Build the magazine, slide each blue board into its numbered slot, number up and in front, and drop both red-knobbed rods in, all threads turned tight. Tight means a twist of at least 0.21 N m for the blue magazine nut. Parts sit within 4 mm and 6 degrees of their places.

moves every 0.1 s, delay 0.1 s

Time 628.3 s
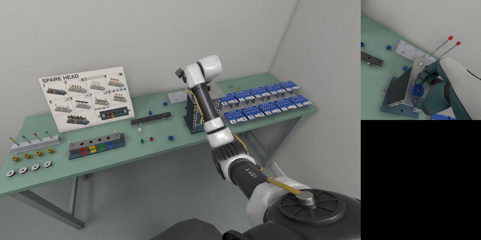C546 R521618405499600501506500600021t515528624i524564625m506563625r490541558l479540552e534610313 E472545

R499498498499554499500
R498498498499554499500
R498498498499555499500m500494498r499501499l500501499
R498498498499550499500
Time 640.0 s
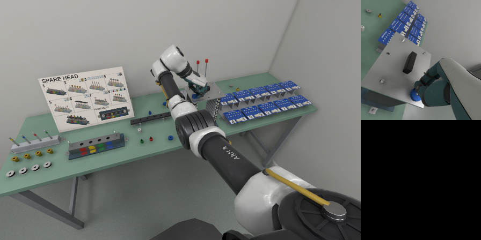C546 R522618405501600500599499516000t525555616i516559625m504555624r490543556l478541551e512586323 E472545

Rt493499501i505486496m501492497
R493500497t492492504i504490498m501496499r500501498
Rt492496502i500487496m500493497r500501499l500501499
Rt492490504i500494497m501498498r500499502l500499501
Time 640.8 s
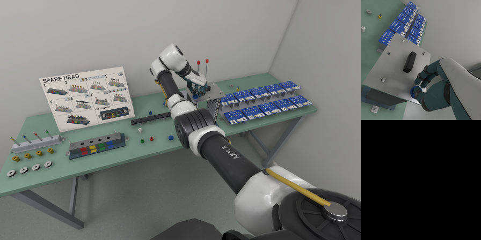C545 R521616406500600501599499516022t518535622i524571626m506572625r490540563l479539556e513586324 E472545

Rt495470502i499504500m500504500l500500502
Rt499494500r500500502l500500502
R501496497t501505500m500499500
R500492497m500499500
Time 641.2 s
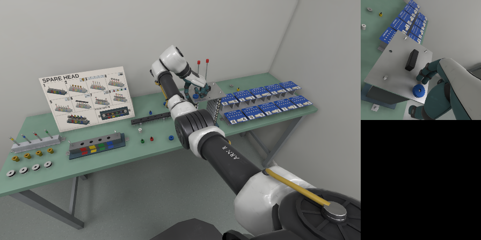C546 R521618405500600500599500517049t514512624i523576625m506576625r490540566l478539559e513587323 E472545

R500487498t501506501
R499480499
R499475499500498500500t500501500
R499479498500492500500
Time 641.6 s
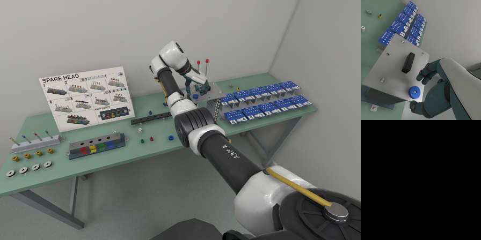C546 R521612405500600500598500517042t515518625i523576625m506575625r490540566l478539559e513584324 E472545

R500488497500486500500
R499494496500482500500
R499495497500481500500
R498496496500481500500
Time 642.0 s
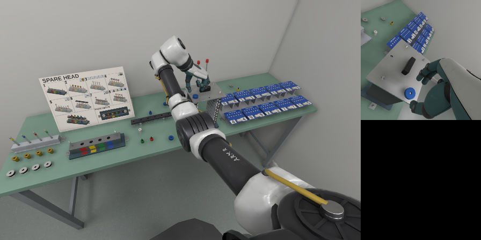C546 R521609405500600500592500539043t515518624i523575625m506575625r490540566l478539559e514590322 E472545

R497497495500480500500
R496497494501480500500
R495497493501481500500
R494498491500481500500
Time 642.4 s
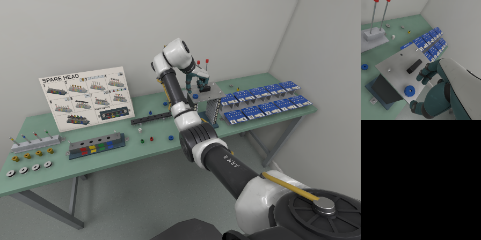C546 R519608403500600500578500562043t515518624i523575625m506575625r490540566l478539559e517598319 E472545

R493500488500481500500
R491502485500481500500
R489504483500481500500
R487506480500481500500
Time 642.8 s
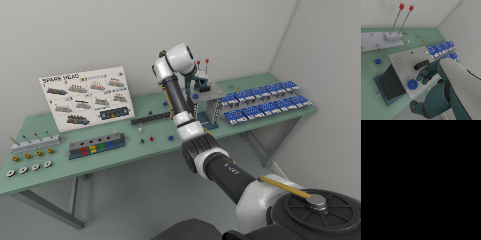C546 R516609398500600500559500581043t515518624i523575625m506575625r490540566l478539559e518605314 E472545

R486508478500481500500
R486509477500481500500
R487510478500482500500
R489508482500486500500
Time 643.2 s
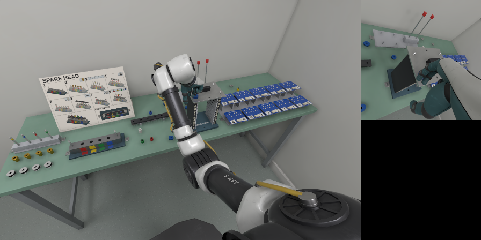C546 R511614390500600500536500593043t515518624i523575625m506575625r490540566l478539559e519614306 E472545

R493505487500491500500
R496501493500495500500
R498499497
hold
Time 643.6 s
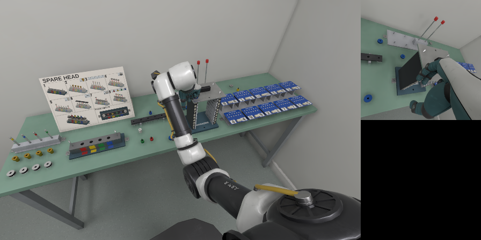C546 R509615387500600500528499596043t515518624i523575625m506575625r490540566l478539559e519616303 E472545

hold
hold
B503500500
B511498500
B522496500
